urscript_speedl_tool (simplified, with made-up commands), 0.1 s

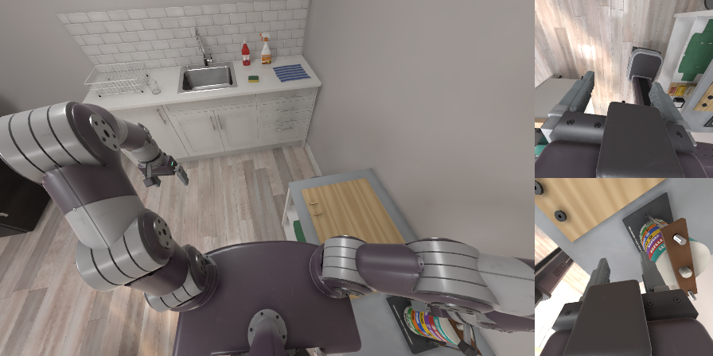R 540 754 -32, 1 100 0, 99 -1 -13, 52. L -357 562 357, 0 100 0, 100 0 6, 94. Base. Camera 994, 0 83 55, 100 0 0

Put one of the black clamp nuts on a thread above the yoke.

right: speedl(in_tool([0.045, -0.172, 0.146, 0.02, -0.04, 0.73]), a=5)
right: rq_move(111)
left: speedl(in_tool([0.000, 0.000, 0.000, 0.00, 0.00, 0.00]), a=5)
left: rq_move(0)
set_base([0.000, 0.000, 0.00])
